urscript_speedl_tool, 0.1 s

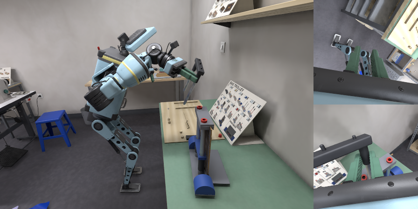R 145 179 647, 76 46 -46, -52 0 -86, 17. L -72 469 1704, 21 81 -54, 30 -58 -75, 23. Base. Camera 1403, -3 40 91, 100 7 0

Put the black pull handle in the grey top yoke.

speedl(in_tool([0.016, 0.041, 0.030, 0.01, 0.22, 0.02]), a=5) # right
rq_move(255) # right
speedl(in_tool([0.000, 0.000, 0.000, 0.00, 0.00, 0.00]), a=5) # left
rq_move(201) # left
set_base([0.000, 0.000, 0.00])
